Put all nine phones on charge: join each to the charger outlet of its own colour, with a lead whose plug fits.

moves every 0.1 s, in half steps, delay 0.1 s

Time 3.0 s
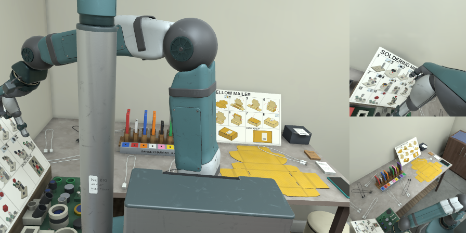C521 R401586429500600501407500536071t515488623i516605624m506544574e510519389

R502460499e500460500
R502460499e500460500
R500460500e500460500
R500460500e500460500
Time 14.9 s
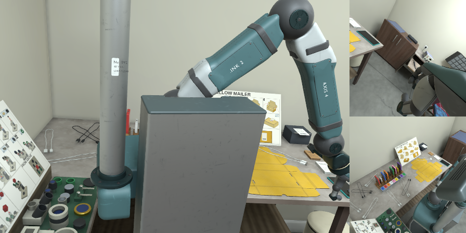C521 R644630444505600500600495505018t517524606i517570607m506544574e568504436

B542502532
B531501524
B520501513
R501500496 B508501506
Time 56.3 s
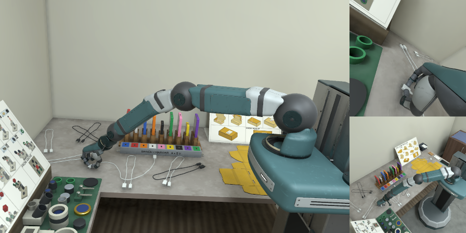C521 R427677532495600502413495548002t517534607i519557609m506545563e518573486

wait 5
Rt502515492i503485490
R502498501t500500499i500499500
R502490501t500498500i500502500
R500478500t500495501i500504500
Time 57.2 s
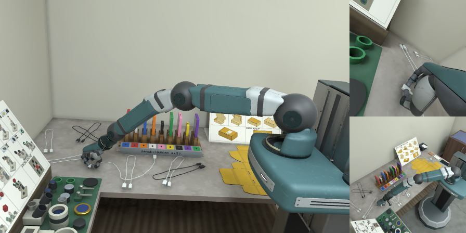C521 R427677532495600502413495548002t517534607i518557609m506545563e518573486

R500456500t499490500i499512499m500499503
R500444500t500488500i499513498m500498507
R500460500t500494500i499508499m500498507
Rt500499499m500499507
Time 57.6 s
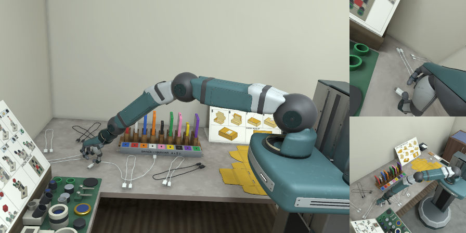C521 R427669532495600502413495548015t517525607i518567608m506544566e518564487

Rt500502499m500500505
Rt500502499
hold
Rm500500501
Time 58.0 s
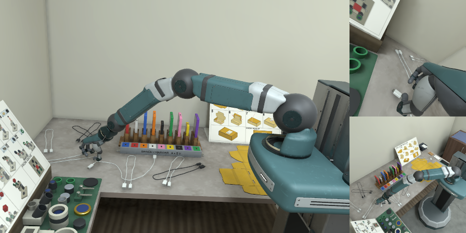C521 R427667532495600502413495548017t517524606i517570608m506543573e518563487

Ri500499500
hold
hold
hold
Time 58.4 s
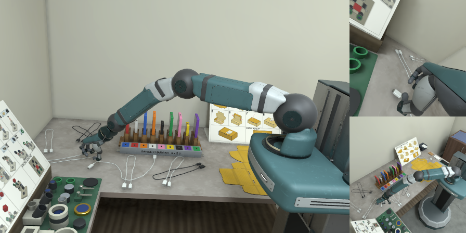C521 R427667532495600502413495548016t517525606i517569608m506543574e518563487

hold
R508458506504496501500t500499500i499501500
R520424517510494499500
R543436539510496499500i500501500
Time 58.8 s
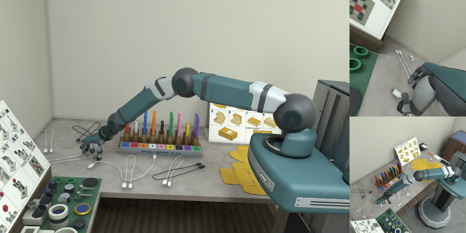C521 R427664533495600504412494547016t517525606i517569608m506543574e518559487

R565470558510502499500
R576490567508506498500
R580498566508506498500
R583500563510506497500
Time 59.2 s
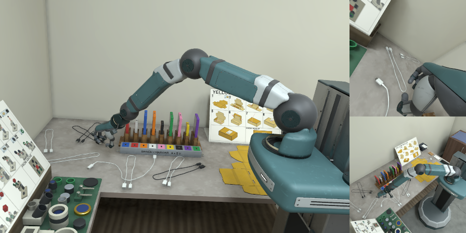C521 R440655544496599511412491547017t517524606i517570608m506543574e524546492

R587500562508508498500
R589500561508508498500
R590502557510508497500
R591500554510508497500
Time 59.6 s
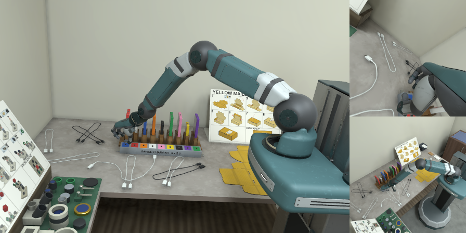C521 R459655557498598518415489551017t517524606i517570608m506543574e531540498

R594500551509508495500
R595500547509508495500
R596506543509508495500
R585522535508506493500
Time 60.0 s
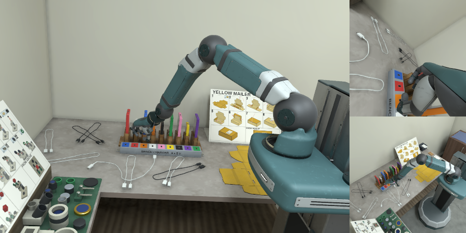C521 R479655568502597524418487555017t517524606i517570608m506543574e539535504

R571542527508502493500
R542554517507500496500
R516552506505498496500
R504532501
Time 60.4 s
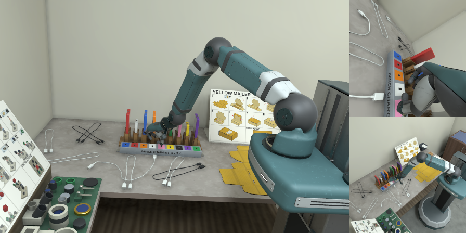C521 R494663574506595530418487556017t517524606i517570608m506543574e543539510

R500510500502498499500
R500500500
hold
R499500498502498499500i500499500
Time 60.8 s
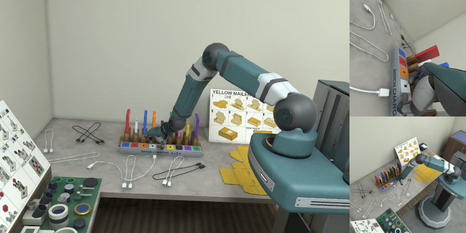C521 R494667574506595532418487555017t517524606i517570608m506543574e543543511

R499500490508490493500t500504499i500496498m500500499
R501502481515480487500t500501500i500499500m500501500
R499502475518474484500t501506498i501494498m500500499
R499504475518474484500t500499501i500501501m500500501
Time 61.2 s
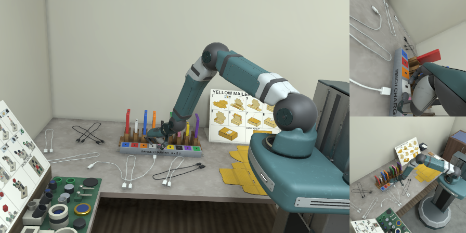C521 R494667572508592538413488548014t517526606i517567607m506543573e542542510

R501504475518474484500t500499501
R501508477518476484500t500498501
R502524485514484490500
R503542495507492494500
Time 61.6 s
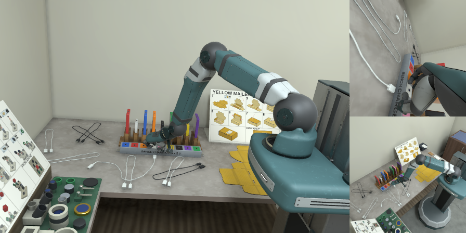C521 R494668567510585552404494528014t517526607i517568608m506543574e540542508

R501542502503496497500
R501534502
R500522500
R500514500
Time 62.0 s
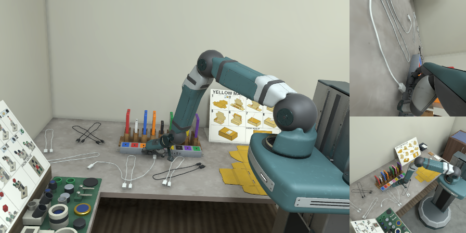C521 R495676567511582556403496524014t517526606i517568608m506543574e538550510

hold
hold
Rt500505500i500495500
hold
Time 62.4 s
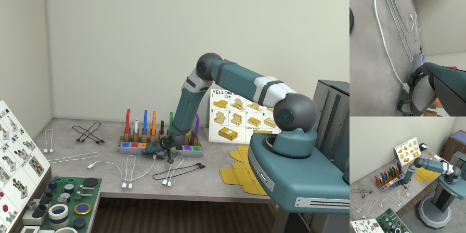C521 R495678567510582556403496524014t517526606i517568608m506543574e538552510

Ri500495500
Ri501495500
Ri501495500
Rt501501500i501495500
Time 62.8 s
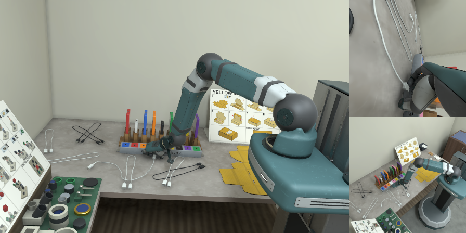C521 R495678567510582556403496524007t517531606i518563608m506543574e538551510

Rt500499500i500499500
Rt501505498i501495497m500500498
Rt501511494i502489493m500500497
Rt502516492i503485491m500500497
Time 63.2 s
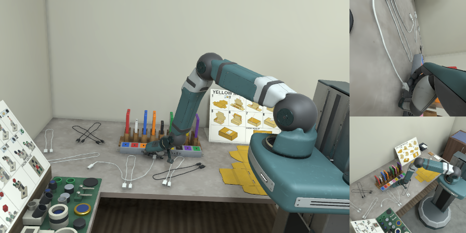C521 R495678567510582556403496524006t518531606i518560608m506543574e538551510

Rt501514493m500500497
Rt501516492i503484491m500500497
Rm500500497
Rm500500497
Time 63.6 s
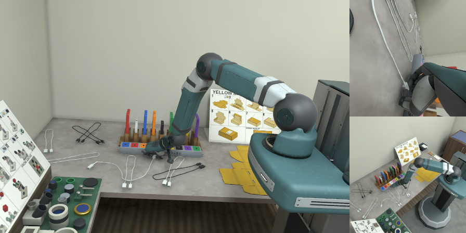C521 R495678567510582556403496524003t518533606i518559608m506543570e538551510

Ri503483490m500500497
R499502496502498499500
R492502479510490497500m500500497
R487502464520480496500
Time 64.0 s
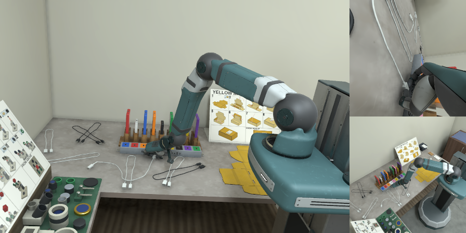C521 R495678567510582556403496524003t518533606i518559609m506543567e538551510

R487502462526478495500
R491502469528480496500i504483489m500501498
R495502483530482497500
R500504492529484498500
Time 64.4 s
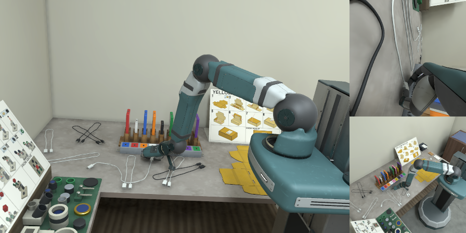C521 R492677560503571571400496508003t518533606i518559609m506544564e535553507

R501502498518490499500
hold
R500500500502500499500
hold
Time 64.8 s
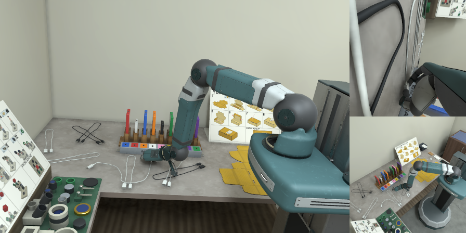C521 R491677560498560580400497501004t518533606i518559609m506544563e534557507

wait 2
Rt502519489i505481486m500501500
R500500500500500500500t503524484i506476481
R500496500498500501500t503525483i506475480
R501486502496502499500t503527482i506474479
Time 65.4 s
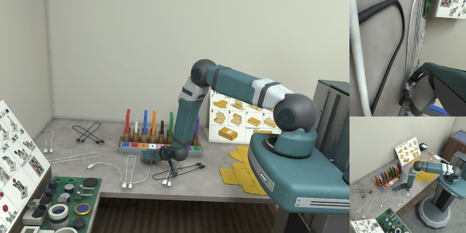C521 R491677560499560580400497501004t518533606i518559609m506545563e534557507

R501464502488506501500
R501440502482510501500
R499416502482510501500
R499398502484508503500
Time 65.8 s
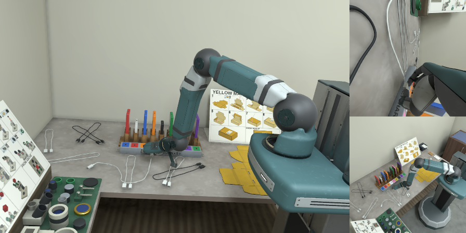C521 R491668560502568573400496506004t518533607i519559609m506545563e535547506

R501390502484510503500
R501390504482510503500
R501392504483512505500
R499390504481514506500
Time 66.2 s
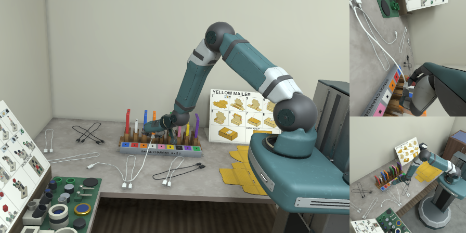C521 R491644560505577564401495514004t518533607i519559609m506545563e541525500

R499390504479516506500
R501390504476518505500
R499390504476518505500
R499390504478518504500
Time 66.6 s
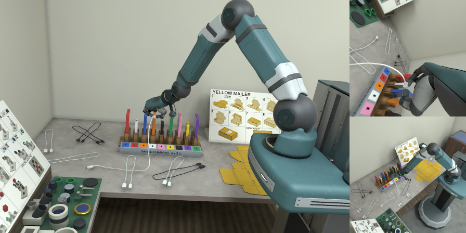C521 R491620560508586550404494527004t518533607i519559609m506545563e551507491

R499392504480518504500
R499392504480518504500
R499392504480520504500
R500390506480520504500
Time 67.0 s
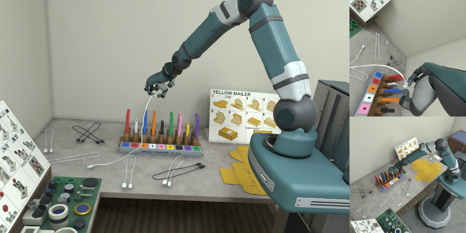C521 R491596560510593534409495540004t518533607i519559609m506545563e560496482

R502390506480520504500
R501392504480520504500
R499392504480520504500
R499392504482520503500
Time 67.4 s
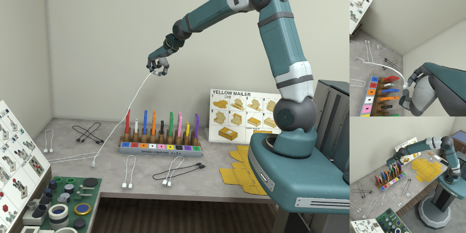C521 R491573560511598518416499554004t518533607i519559609m506545563e566491476

R501394504482520503500
R508402500482520501500
R537442477482514495500
R567488451482508489500
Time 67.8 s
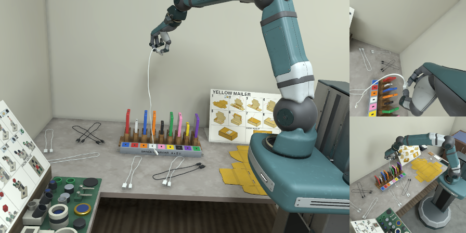C521 R493551559511599503425506566004t518533607i519559609m506545563e568490474

R582506438483506486500
R585510435483504486500
R583512436483504486500
R581512436483504486500
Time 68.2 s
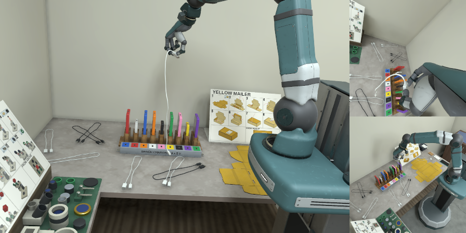C521 R511552545521597491429521567004t518533607i519559609m506545563e576485466

R581512434481504485500
R580512431481506487500
R578518431484506488500
R569528436489504491500
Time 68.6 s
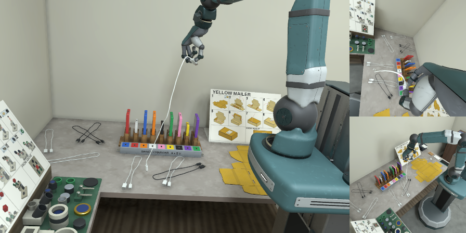C521 R528554530529593478435536567004t518533607i519559609m506545563e585482455

R535552465502500501500
R499576496519498513500
R479586514527498519500
R473586521529496521500
